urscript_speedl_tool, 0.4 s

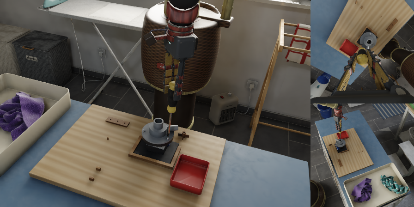R 74 468 713, 0 100 1, -33 -1 94, 31. Camera 759, 2 59 81, 100 -4 0

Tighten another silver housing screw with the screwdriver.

speedl(in_tool([0.004, -0.004, 0.028, 0.01, -0.01, 0.79]), a=5)
rq_move(255)
